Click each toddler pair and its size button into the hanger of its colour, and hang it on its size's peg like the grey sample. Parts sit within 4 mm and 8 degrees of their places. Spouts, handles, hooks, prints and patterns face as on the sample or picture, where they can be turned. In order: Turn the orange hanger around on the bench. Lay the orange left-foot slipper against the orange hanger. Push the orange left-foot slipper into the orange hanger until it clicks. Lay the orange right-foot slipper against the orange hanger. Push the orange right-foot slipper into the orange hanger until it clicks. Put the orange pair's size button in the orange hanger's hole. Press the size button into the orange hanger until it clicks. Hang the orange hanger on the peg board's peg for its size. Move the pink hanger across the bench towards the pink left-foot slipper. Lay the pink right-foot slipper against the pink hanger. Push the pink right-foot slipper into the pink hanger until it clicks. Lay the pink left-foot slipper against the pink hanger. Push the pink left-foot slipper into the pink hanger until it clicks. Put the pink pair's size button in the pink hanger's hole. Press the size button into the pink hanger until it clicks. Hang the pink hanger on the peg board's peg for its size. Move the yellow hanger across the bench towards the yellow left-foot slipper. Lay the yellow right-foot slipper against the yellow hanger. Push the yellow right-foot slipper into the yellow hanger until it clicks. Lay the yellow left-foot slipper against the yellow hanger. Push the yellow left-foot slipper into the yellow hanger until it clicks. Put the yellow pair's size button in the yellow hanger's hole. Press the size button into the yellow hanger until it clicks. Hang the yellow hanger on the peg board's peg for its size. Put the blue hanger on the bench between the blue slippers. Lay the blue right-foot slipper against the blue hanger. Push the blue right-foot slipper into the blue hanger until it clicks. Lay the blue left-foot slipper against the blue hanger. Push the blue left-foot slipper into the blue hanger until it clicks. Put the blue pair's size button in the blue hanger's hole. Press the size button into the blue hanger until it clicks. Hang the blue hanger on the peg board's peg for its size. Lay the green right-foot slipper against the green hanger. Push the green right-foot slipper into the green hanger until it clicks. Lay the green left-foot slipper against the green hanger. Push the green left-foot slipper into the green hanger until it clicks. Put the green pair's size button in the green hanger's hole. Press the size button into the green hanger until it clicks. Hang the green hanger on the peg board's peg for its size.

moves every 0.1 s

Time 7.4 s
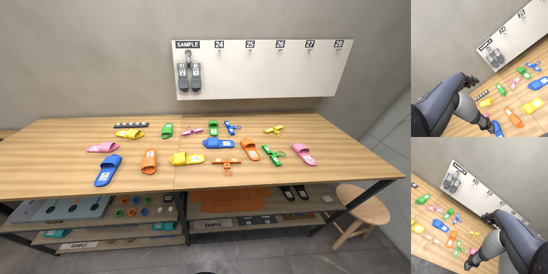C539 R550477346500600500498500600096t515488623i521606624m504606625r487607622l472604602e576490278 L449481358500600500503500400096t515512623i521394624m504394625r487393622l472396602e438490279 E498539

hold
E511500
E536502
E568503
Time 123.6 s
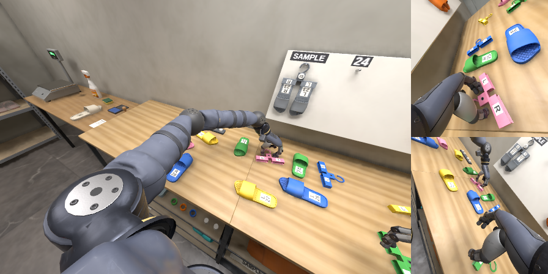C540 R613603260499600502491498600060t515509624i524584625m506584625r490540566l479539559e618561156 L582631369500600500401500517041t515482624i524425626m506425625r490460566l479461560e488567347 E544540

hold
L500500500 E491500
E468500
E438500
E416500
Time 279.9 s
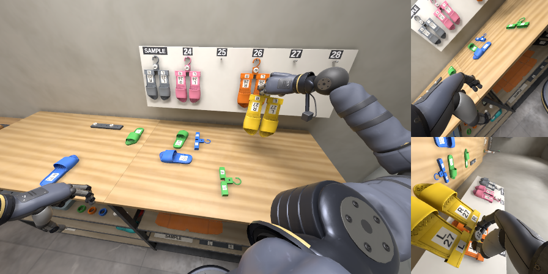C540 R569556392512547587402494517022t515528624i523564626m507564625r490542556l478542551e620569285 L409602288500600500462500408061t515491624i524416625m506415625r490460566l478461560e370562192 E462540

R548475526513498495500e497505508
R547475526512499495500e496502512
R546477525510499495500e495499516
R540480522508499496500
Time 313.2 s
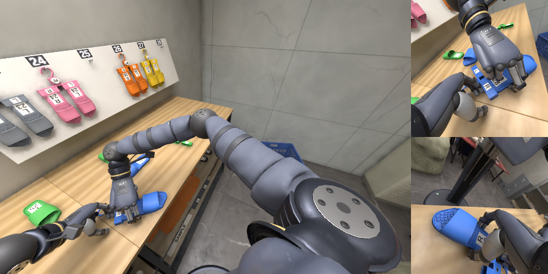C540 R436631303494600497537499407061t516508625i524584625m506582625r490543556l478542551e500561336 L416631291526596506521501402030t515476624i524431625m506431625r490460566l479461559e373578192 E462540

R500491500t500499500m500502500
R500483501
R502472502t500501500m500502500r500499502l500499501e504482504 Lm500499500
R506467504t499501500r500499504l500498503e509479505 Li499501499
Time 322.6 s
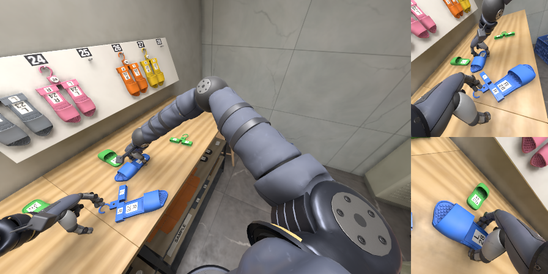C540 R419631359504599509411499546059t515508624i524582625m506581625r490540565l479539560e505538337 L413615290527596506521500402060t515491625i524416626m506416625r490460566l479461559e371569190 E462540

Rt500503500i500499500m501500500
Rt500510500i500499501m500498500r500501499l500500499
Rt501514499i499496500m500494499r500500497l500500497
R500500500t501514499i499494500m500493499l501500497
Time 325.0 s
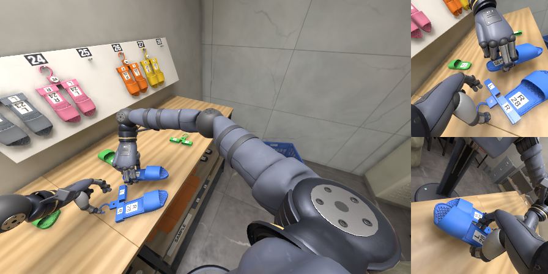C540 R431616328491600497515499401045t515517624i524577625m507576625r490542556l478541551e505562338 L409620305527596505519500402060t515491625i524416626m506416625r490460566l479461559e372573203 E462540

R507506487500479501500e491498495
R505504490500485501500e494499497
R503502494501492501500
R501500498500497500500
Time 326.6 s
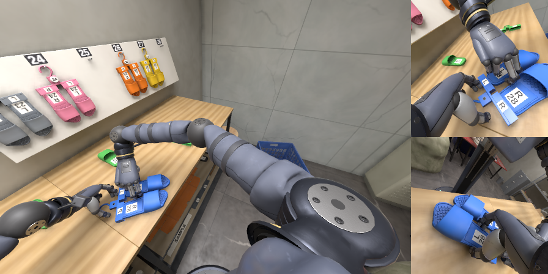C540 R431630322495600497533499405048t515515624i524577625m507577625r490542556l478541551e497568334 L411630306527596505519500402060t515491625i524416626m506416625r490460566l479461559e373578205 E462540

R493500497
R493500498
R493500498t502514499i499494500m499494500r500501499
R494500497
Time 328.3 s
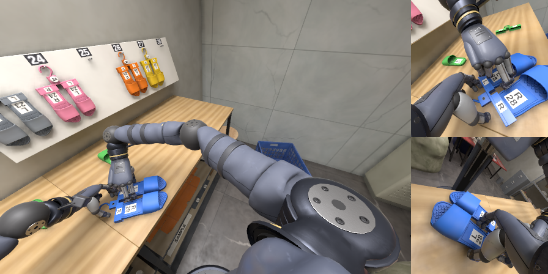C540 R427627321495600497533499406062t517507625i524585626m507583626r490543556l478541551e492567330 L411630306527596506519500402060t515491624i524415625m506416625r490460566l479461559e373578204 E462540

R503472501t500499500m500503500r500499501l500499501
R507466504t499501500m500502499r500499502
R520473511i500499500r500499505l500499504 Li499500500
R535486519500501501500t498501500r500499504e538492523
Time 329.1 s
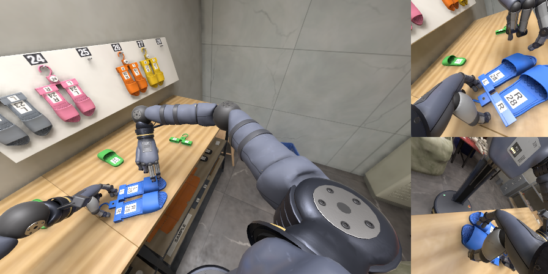C540 R452615334491600497532500405063t515508625i524585626m507586625r490540565l479539559e518559344 L411629306527596506519500402060t515491624i524415626m506416625r490460566l479461559e373578204 E462540

R533517518500501501500
R523531513
R512533507
R504527502
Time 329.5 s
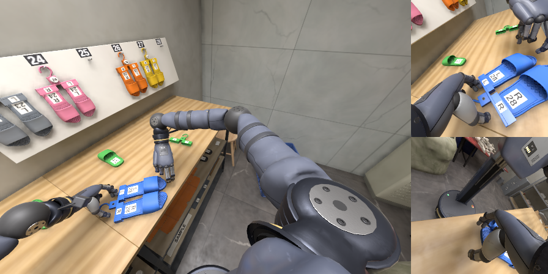C540 R460626339490599497531500405062t515508625i524585626m507586625r490540566l478539559e528564346 L411630306527596506519500402060t515491624i524415626m506416626r490460566l479461559e373577204 E462540

R496517499
R492508497 Lm500499500
R489502496
R487502495
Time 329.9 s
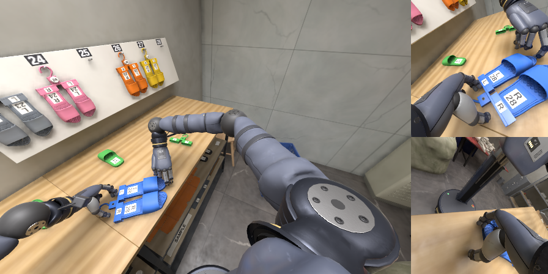C540 R457630338491600497531500405063t515508625i524585626m508586625r490541566l478539559e525567345 L411630306527596506519500402061t515491624i523416626m507415625r490460566l479461559e373577205 E462540

R485502496m499499500
R483502495i499500500 Lm499500500
R482502494
R481501494m495497500 Li504500500m500501500
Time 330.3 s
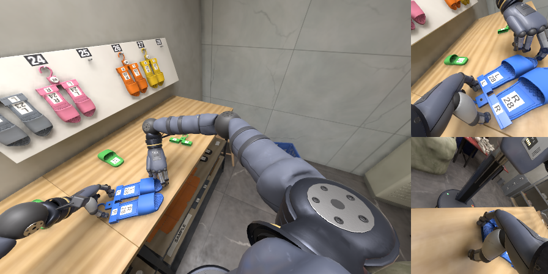C540 R453630336492600497533499405065t515508625i524586626m512589625r490541566l478539559e519567344 L409630306526596506521500402061t515491624i519416625m506415626r490460566l479461559e373577204 E462540

R480501494i498499499m493495500 Li506500500
R479501493500502502500m492493500
R478501493t500499500m491497501e486499495 Li508501501
R477501492t499505499i500498500m492494500r500500499e485498495 Li510502501
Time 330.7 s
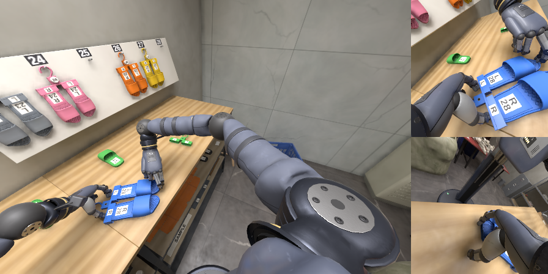C540 R448631335492600497535500406068t516508625i523584625m516597625r490541566l478539559e514567342 L407630306525597506524500403062t514491624i517413625m506415626r490460566l479461559e372577204 E462540

R480501494t499510499i500496500m491490500r500500497l501500497 Li511503501
Rt499513499i500495500m489485500 Lt502497500i508502501
R493501498r500500497 Lt503492500i506504501m500504500r500500498l500500499
R501501501t500508499m486482501r500500497l501500498 Lt503487499i505507500m500507499r500500497l501500497
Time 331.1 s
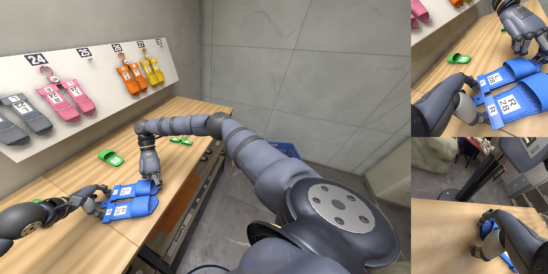C540 R448630335492600496535500406055t515519624i523580625m519598624r490540562l479539557e513567342 L408629306525597506524500403059t512488624i517412625m505416626r490460565l479461559e373577204 E462540

R506501503t500501500i500499501l500500498
R508501504t500496501i501502501r500500497l500500498 Lt503494500i506508500m501504499r500500497l501499497
R510501505t500487501i501507501m493490501r500500503l500499503 Lt501502501i506505501m501501500r500500497
R511501505i502508500m494491500 Lt500512501i504500501m501495501r500500502l500500503
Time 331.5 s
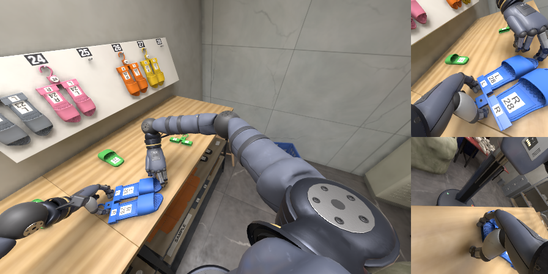C540 R453630337491599496533500406057t515513624i523582625m512588625r491540562l479539556e519567344 L410630306526596506522500402046t515481624i519418625m506420625r490460562l479460555e373577204 E462540

R511501504i502508500m494492500 Li504498501r500500504
R512501504i502506500m495493500r500500502 Lt500508500i504497500
R514501504m495496500r499500502l500500501 Li504497500m500498500
R514501505i501501500m495498500e515496503 Li505498500
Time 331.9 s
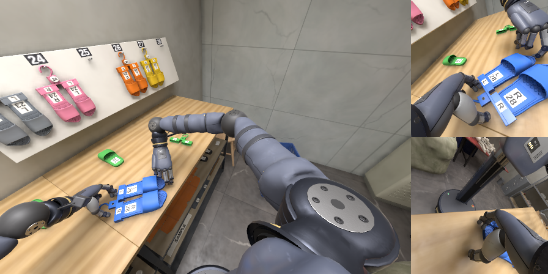C540 R459630338490599496532500405062t515508624i524589625m505581625r490540565l479538559e525567345 L411630306527596506520500402060t515490625i523415625m506416625r490460566l479461559e373577205 E462540

R509501503m498501500l500501501 Li504499500
Ri500498500m501504500r500500501 Li503500500
Rm503504500
Ri500497500 Li499501500
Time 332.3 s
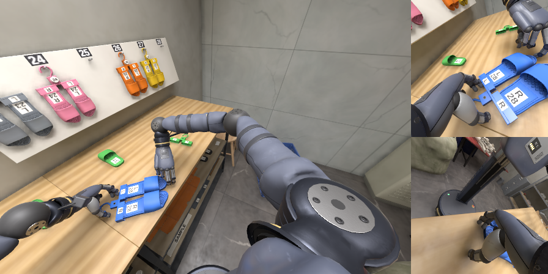C540 R460631339490599496531500405063t515508624i524588625m506584625r490540566l479539560e527566346 L411630306527596506519500402060t515491625i527415626m506416625r490460566l479461559e373577205 E462540

R501500501i500497500 L500500500i497501500
R501494501i500496500 L498493500m501499501
R501484501 L496485500
R502474501 L494475499
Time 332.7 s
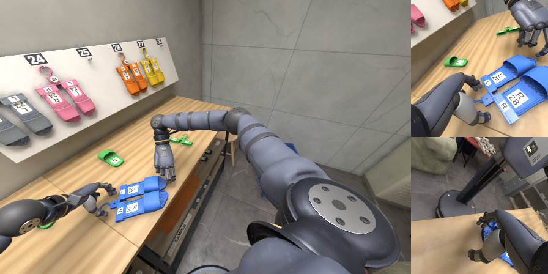C540 R461626339490599497531500405062t515508624i524585625m506585625r490540566l479539560e528565346 L410626306527596505519500402061t515491625i524415626m507415626r490460566l479461559e373576204 E462540

R503469501i499500500 L494470498m499501500
R502472500 L495473499m499501499
R501479500e503487501 L496480500
R501489500 L497489500
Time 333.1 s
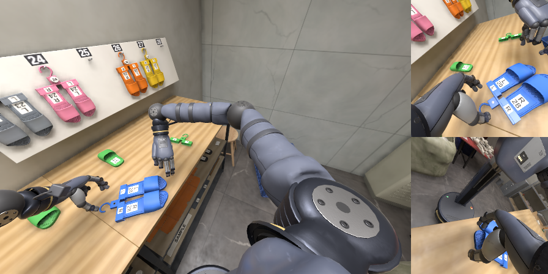C540 R462615339490599497531500405062t515508624i523585625m506585625r490540566l479539560e530559347 L408615306527596505519500402060t515491625i524415626m506416625r490460566l479461559e371571203 E462540

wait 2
R500500500
L500500500
Lt500502500i499498500m500504499
Lt500508501i497491501m499517491
Lt500514500i495487500m499536471
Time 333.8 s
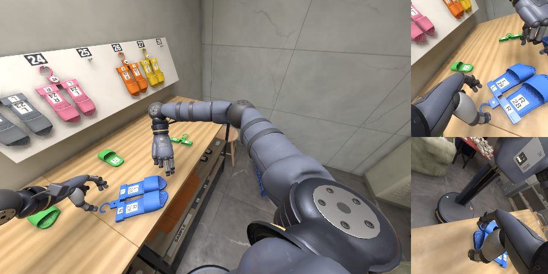C540 R462615339490599497531500405062t515508624i523585625m506585625r490540566l479539560e530559347 L408615306527596505519500402061t515493625i523412626m506423622r490460566l479461559e371571203 E462540

Lt500516499i494483498m500532460
Lt500512499i494489498m501520462
Lt500508498i496493498
Lm501502491
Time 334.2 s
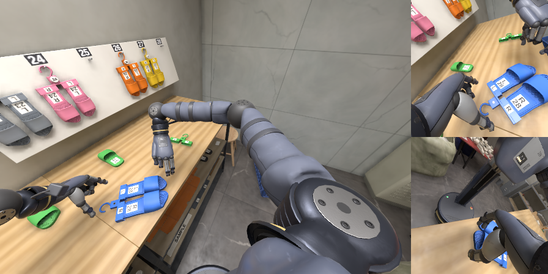C540 R462615339490599497531500405062t515508624i523585625m506585625r490540566l479539560e530559347 L408615306527596505519500402069t515510624i516395624m506456577r490460566l479461559e371571203 E462540

hold
hold
Lm500500499 E503500
E519500
E546500
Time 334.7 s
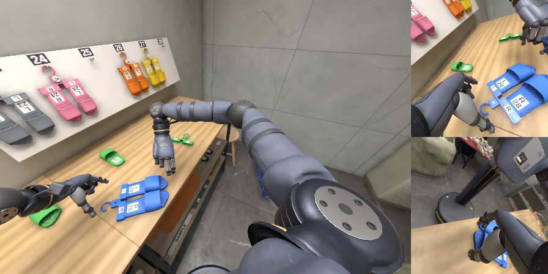C540 R464615340490599497529500404062t515508624i523585625m506585625r490540566l479539560e533559346 L410615307527596505517500401072t515512623i515394624m506456574r490460566l479461559e371571206 E463540

E578500
E608500
E633500
E650500
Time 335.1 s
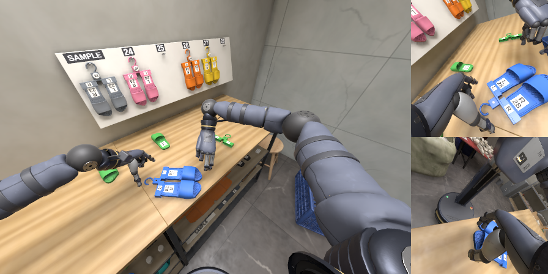C540 R512615345490599501489500401062t515508624i523585625m506585625r490540566l479539560e577559323 L449615337527596494477500403072t515512623i515394624m506456574r490460566l479461559e373571259 E487540

E658500
E657500
E647500
E629500
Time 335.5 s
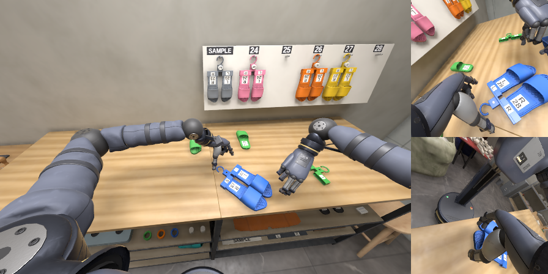C540 R583615311493599507429500430062t515508624i523585625m506585625r490540566l479539560e621559253 L529615344517596478421500439072t515512623i515394624m506456574r490460566l479461559e421571331 E525540

E604500
E572500
hold
hold
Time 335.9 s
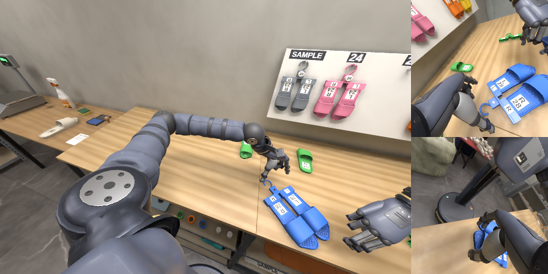C540 R608615275496599510408500460062t515508624i523585625m506585625r490540566l479539560e622559207 L570615325508596474404500472072t515512623i515394624m506456574r490460566l479461559e465571352 E547540

hold
hold
hold
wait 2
L495498507501501500500t500488502i500506502
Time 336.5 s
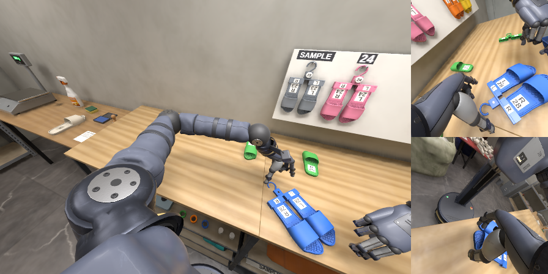C540 R609615273496599510407500462062t515508624i523585625m506585625r490540566l479539560e622559205 L572615324507596473403500474072t515512623i515394624m506456574r490460566l479461559e467571353 E548540

L490496517502501500500t500483502i500511502
L484494527504502499500t500485501i500512501
L480493535506503499500t500489500i500511500
L475491542508504500500t500490499i500510499
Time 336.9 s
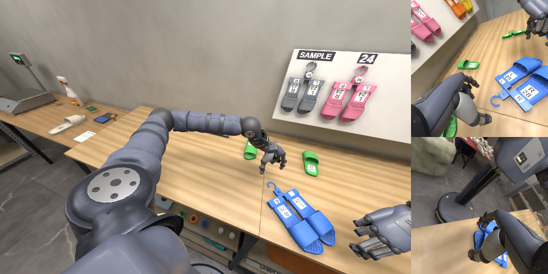C540 R609615273496599510407500462062t515508624i523585625m506585625r490540566l479539560e622559205 L566613335507597479403502477047t515494625i515409626m506456574r490460566l479461559e459568353 E548540

L472490547510506500500t500487500i500511500e471486498
L471490550511506500500t500488500i500512500
L471490550511506500500t500490500i500512500
L470493550512507500500t500493500i500512500
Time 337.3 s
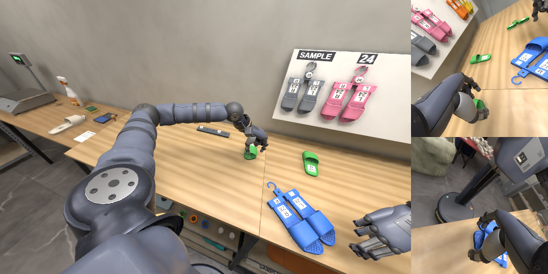C540 R609615273496599510407500462062t515508624i523585625m506585625r490540566l479539560e622559205 L553609357506600494401505486026t515480625i515423625m506456574r490460566l479461559e447564352 E548540

L470497550513508501500t500498499i500504499
L470503550513507501500t500501500i500502500
L471508550512507502500t501500500i500502500
L471511550512507502500t501494499i501508499m500500499r500500499l500500499
